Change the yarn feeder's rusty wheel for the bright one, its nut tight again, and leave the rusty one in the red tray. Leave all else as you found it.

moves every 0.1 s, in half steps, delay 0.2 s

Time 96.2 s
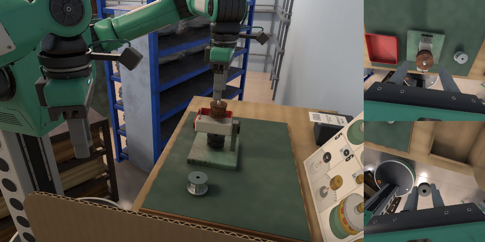C528 R458568343500600500520500402028e387540288 L524572418500600500470500405070e504521510

L496526501
L499544502e507518496
L501550502e508520498
L499544502
L497530503
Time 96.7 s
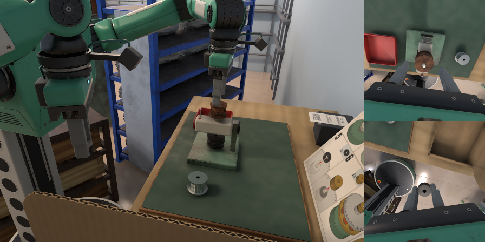C528 R458568342500600500520500402028e387540288 L524579418500600500470500405070e505524510

L497514503
hold
L499498502
hold
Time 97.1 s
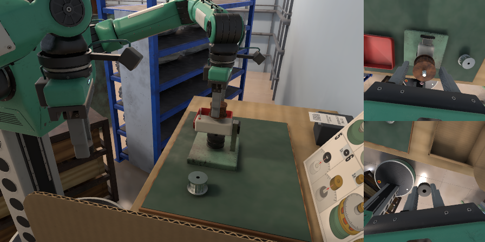C528 R458568343500600500520500402028e387540288 L524585418500600500470500405070e506526510

L499498502500500500460
L499498502500500500460
L501498502500500500460
L501498502500500500460
L499496502500500500490
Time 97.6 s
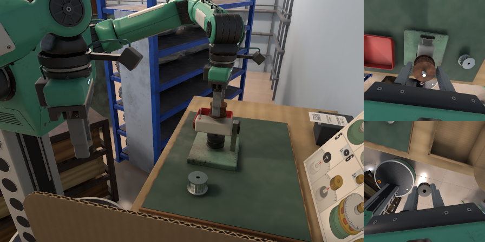C528 R458568343500600500520500402028e387540288 L524585418500600500470500405047e506526510

L499484502500500500490
L499468502500500500490
L499448502
L499436502
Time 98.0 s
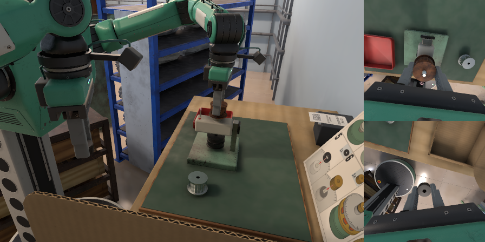C528 R458568342500600500520500402028e387540288 L524583418500600500470500405047e506525510

L499432504e488470495
L500438508e489474499
L501450523e491480513
L503464543e493488533
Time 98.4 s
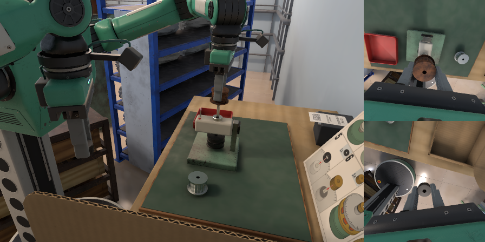C528 R458568342500600500520500402028e387540288 L524571418500600500470500405047e503519510

L504478570e493496559
L506488590e491504576
L508496604e489512589
L508502608e484514593
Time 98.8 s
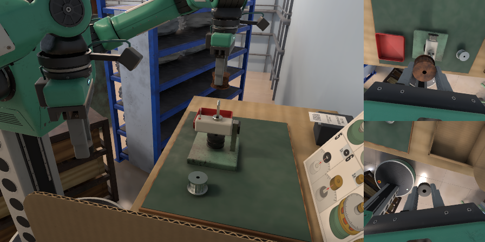C528 R458568342500600500520500402028e387540288 L525564428500600500470500405047e502517521

L506514603e483522589
L505526593e484526578
L505544578e487532567
L505556565e490534555
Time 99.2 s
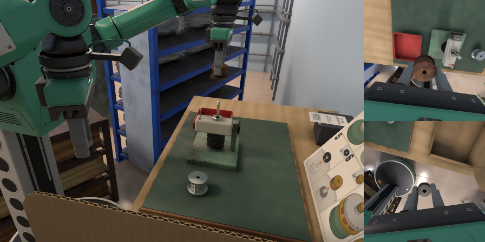C528 R458568343500600500520500402028e387540288 L527566449500600500470500405047e498521540

L504572549e494540543
L501584537e499542532
L499596523e504544520
L500598513e507542510
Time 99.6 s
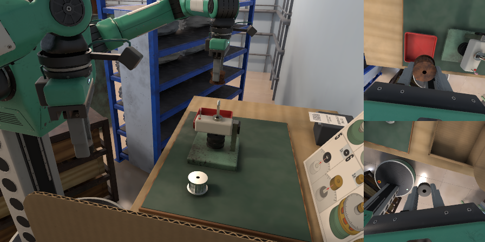C528 R458568343500600500520500402028e387540288 L528579461500600500470500405047e496529550

L499588504e509540503
L498572501e510530497
L496550501e507520496
L496530501
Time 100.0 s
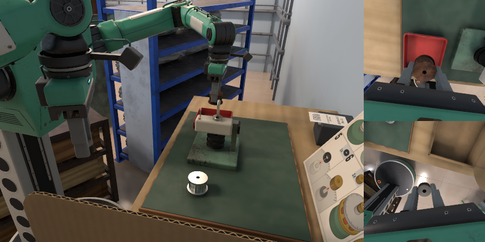C528 R458568343500600500520500402028e387540288 L529599464500600500470500405047e498537552

L499514502
hold
hold
hold
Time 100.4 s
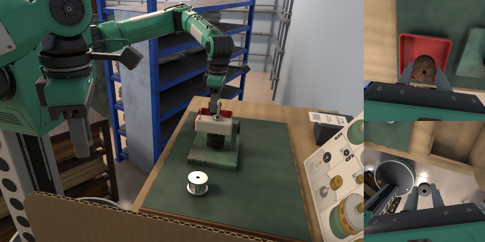C528 R458568343500600500520500402028e387540288 L528605464500600500470500405047e498539552

hold
hold
L498498499
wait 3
L498506501
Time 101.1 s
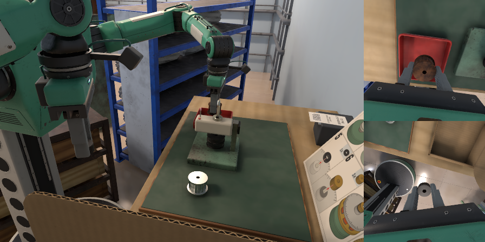C528 R458568343500600500520500402028e387540288 L528605463500600500470500405047e498539551

L498516501
L499526502
L499532502
L499532502
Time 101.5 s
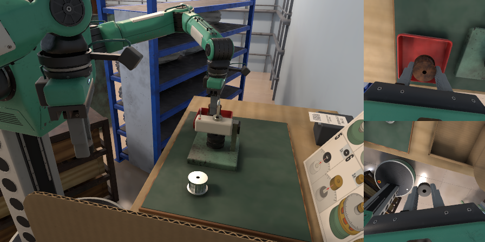C528 R458568343500600500520500402028e387540288 L528608463500600500470500405047e499540551

L498526501
L498516501
L496510501
hold
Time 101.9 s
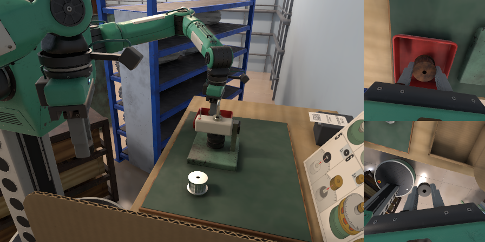C528 R458568343500600500520500402028e387540288 L528614463500600500470500405047e499543551

hold
hold
L499500502500500500519
hold
hold
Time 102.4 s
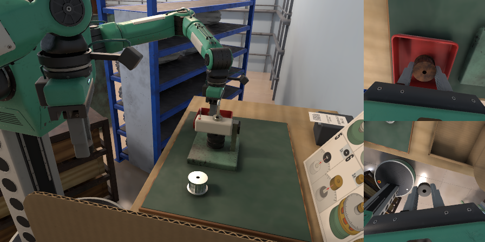C528 R458568343500600500520500402028e387540288 L528615463500600500470500405047e499543551

hold
L498496501
L498484501
L498468501e498482499
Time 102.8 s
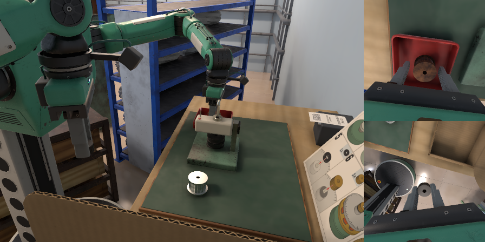C528 R458568343500600500520500402028e387540288 L528615464500600500470500405066e499543551

L498450501e497476497
L498436501e496474499
L499418496e495468497
L498404492e495460491
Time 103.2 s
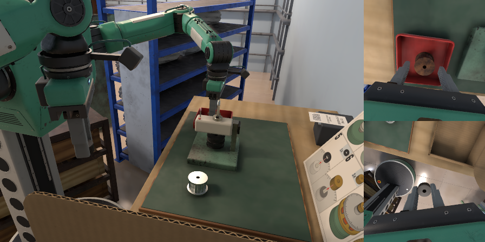C528 R458568343500600500520500402028e387540288 L528606463500600500470500405066e498539551

L495396485e497458484
L492398475e501458475
L491408463e506460463
L488420453e509462453
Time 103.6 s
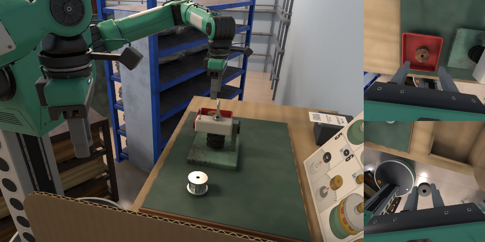C528 R458568343500600500520500402028e387540288 L528585460500600500470500405066e497530549

L485436442e512466444
L484450432e514468435
L482464420e515474426
L480474412e517480418
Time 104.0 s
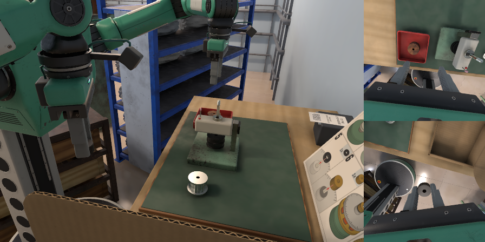C528 R458568343500600500520500402028e387540288 L525572448500600500470500404066e499522538

L477488403e517486409
L475496395e514488402
L473500391e511492397
L473498391e506494394
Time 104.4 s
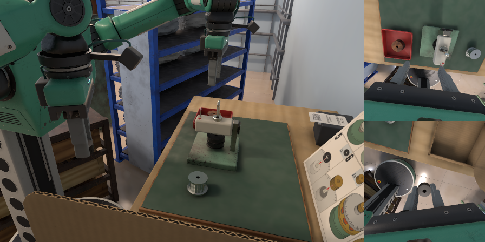C528 R458568343500600500520500402028e387540288 L521569428500600501470501405066e502518520

L474498393e501498393
L476498392e495502395
L476504399e492506398
L478512406e488510405
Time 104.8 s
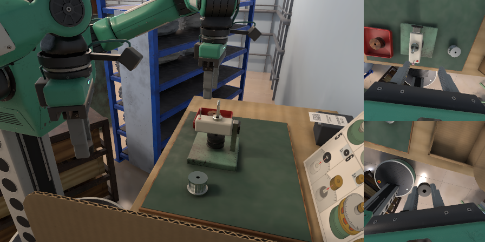C528 R458568342500600500520500402028e387540288 L516569405500600501470501405066e502517497

L480526418e489518416
L483540430e492526425
L487556441e496534439
L487568452e498540446
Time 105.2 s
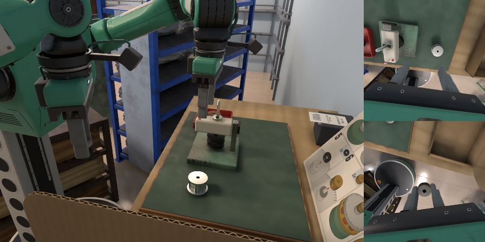C528 R458568342500600500520500402028e387540288 L511574387500600501470501405066e500520480

L491584463e500544458
L492592473
L495586485
L496572493
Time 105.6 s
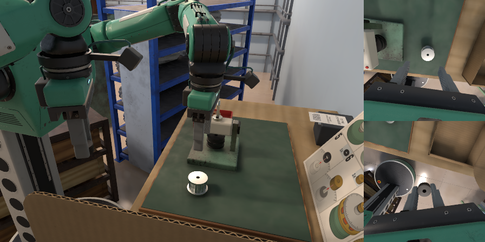C528 R458568342500600500520500402028e387540288 L510591378500600501470501405066e500528471

L498550499
L496532501
L499514502
hold
